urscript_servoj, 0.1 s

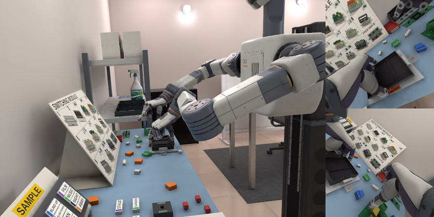R joints 49 87 -72 120 -128 11 -153, 506 -301 80, 37 22 -90, 78 45 43, 72, tips 15 -12 123, 16 105 124, 6 44 74, -10 40 66, -21 39 60. L joints 65 0 -88 98 28 -97 93, 468 -133 22, 1 -3 -100, -100 0 -1, 58, tips 15 3 124, 15 -95 125, 6 -45 63, -10 -43 56, -22 -42 51. Torso joints 635. Base. Camera 560 860 351, -11 -98 -18, -99 12 -6
servoj([0.8582, 1.5116, -1.2505, 2.0954, -2.2382, 0.1871, -2.6741]) # right
rq_move(64) # right
set_thumb([0.015, -0.012, 0.123]) # right
set_index([0.016, 0.105, 0.124]) # right
set_middle([0.006, 0.044, 0.074]) # right
set_ring([-0.010, 0.040, 0.066]) # right
set_little([-0.021, 0.039, 0.060]) # right
servoj([1.1337, 0.0045, -1.5304, 1.7113, 0.4807, -1.6879, 1.6161]) # left
rq_move(101) # left
set_thumb([0.015, 0.003, 0.124]) # left
set_index([0.015, -0.095, 0.125]) # left
set_middle([0.006, -0.045, 0.063]) # left
set_ring([-0.010, -0.043, 0.056]) # left
set_little([-0.022, -0.042, 0.051]) # left
set_torso([0.635])
set_base([0.000, 0.000, 0.0000])

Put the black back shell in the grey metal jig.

servoj([0.8657, 1.5077, -1.2543, 2.0887, -2.2091, 0.1889, -2.7011]) # right
rq_move(65) # right
set_index([0.016, 0.106, 0.124]) # right
set_little([-0.022, 0.039, 0.061]) # right
servoj([1.1192, 0.0049, -1.5475, 1.6943, 0.4730, -1.6716, 1.6178]) # left
rq_move(141) # left
set_thumb([0.017, -0.036, 0.123]) # left
set_index([0.018, -0.057, 0.123]) # left
set_little([-0.022, -0.042, 0.050]) # left
set_torso([0.634])
set_base([0.000, 0.000, -0.0001])
